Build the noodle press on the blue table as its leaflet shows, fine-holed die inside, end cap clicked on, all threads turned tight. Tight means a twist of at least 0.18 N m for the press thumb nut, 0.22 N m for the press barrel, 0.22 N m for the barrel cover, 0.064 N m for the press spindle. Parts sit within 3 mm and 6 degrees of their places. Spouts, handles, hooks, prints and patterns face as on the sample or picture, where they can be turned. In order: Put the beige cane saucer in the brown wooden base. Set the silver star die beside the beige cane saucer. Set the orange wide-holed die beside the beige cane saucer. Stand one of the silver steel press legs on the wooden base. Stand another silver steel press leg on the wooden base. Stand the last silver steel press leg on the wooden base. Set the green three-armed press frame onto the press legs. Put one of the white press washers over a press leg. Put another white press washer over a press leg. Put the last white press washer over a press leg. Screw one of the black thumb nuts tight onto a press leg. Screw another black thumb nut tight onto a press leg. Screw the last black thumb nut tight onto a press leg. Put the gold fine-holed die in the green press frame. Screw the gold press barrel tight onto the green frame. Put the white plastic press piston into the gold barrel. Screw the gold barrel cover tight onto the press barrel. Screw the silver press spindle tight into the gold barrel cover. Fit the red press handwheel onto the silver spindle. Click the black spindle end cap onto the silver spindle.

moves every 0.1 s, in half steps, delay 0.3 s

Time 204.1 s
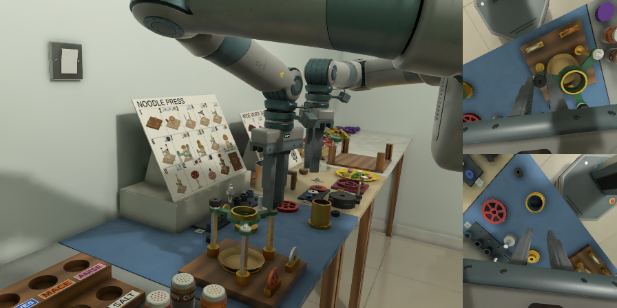C513 R560571508501600500518500402032e611503575 L527578453500600500429500430026e479479391

L501506496502612501500
hold
hold
L501506498500510500500
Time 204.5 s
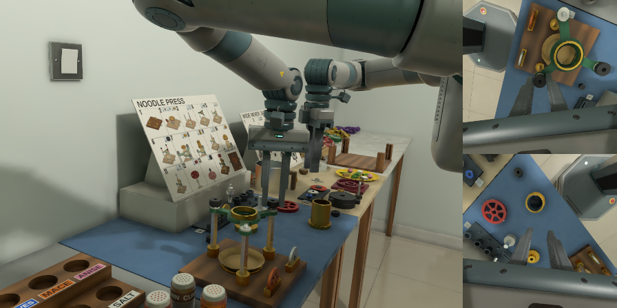C513 R560571508501600500518500402032e611504575 L527578453500600499401500514026e479476392

hold
L501506498500502500500
hold
L499506497500502500510
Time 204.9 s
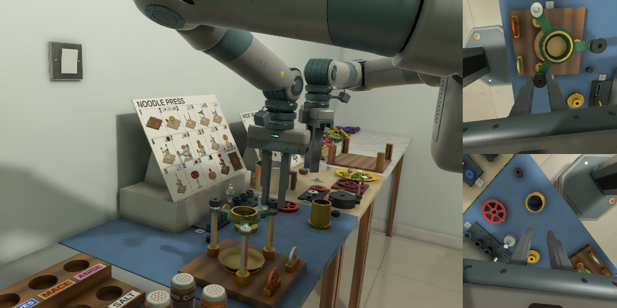C513 R560571508501600500518500402032e611504575 L527578453500600500409500541026e479476392

hold
hold
hold
L502498497502492501500
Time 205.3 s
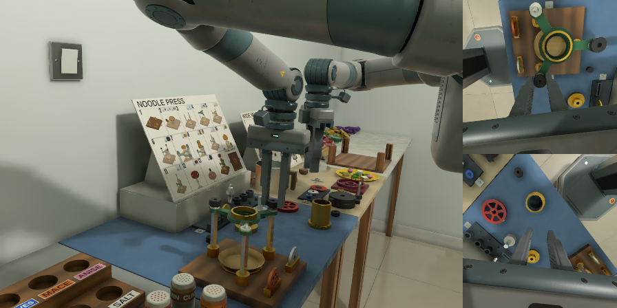C513 R560571508501600500518500402032e611504575 L527578453500600500409500542026e479476392

L502498497502456501500e500500500
L502498497500414500500
L501498498500378500500
L501498498500362500500e494516491
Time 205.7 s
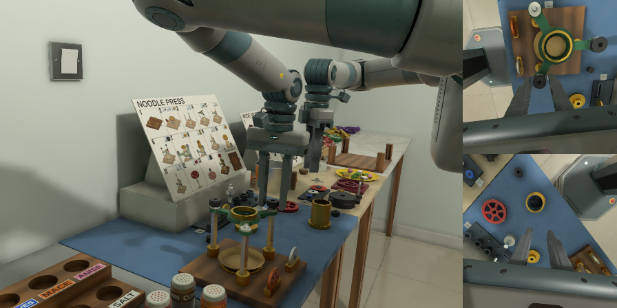C513 R560571508501600500518500402032e611504575 L527579453500600499409500542036e479476392

L499498497500354500500
L499498497502352501500e497516493
L502498497502352501500
L502498497500352500500
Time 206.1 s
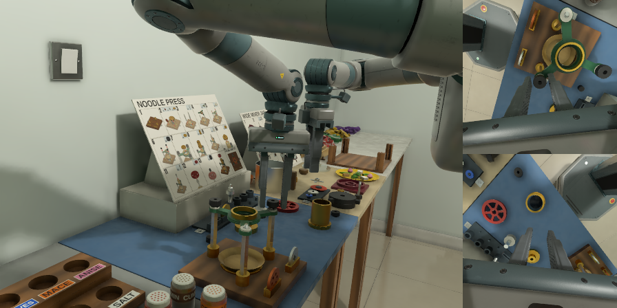C513 R560571508501600500518500402032e611504575 L527579453500600499400500491036e479478392

L502498497501352498500e497520491
L501498498501352498500
L501498498500352500500
L501498498500352500500e496516492
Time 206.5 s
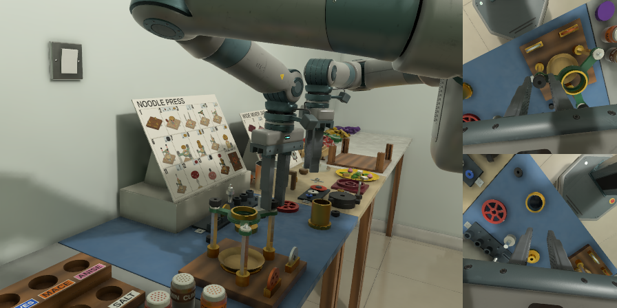C513 R560571508501600500518500402032e611504575 L527579453500600500428499430036e479480391

L502498497500352500500
L501498498502352501500
L501498496502352501500e497518491
L499498497502352501500
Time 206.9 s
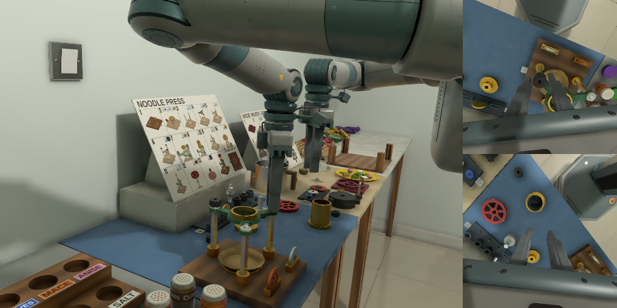C513 R560571508501600500518500402032e611504575 L527579453500600499509499400036e478483390

L499498497500352500500
L501498498500352500500e497520493
L501498498500352500500
L501498498500352500500
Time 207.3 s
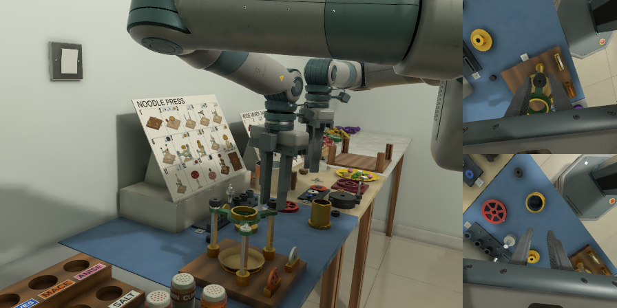C513 R560571508501600500518500402032e611503575 L527579452500600500577500436036e478486389

L502498497500352500500e499522494
L502498497502352501500
L502498497502352501500
L501498498502352501500e499520494
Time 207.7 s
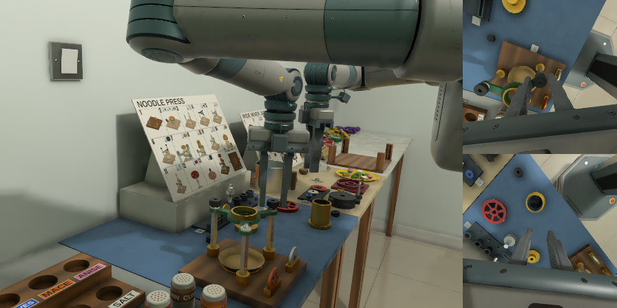C513 R560571508501600500518500402032e611503575 L527579453500600500600500499036e477489388

L501498498500352500500
L501498498500352500500
L499498497500352500500
L499498497500360500500e498520492
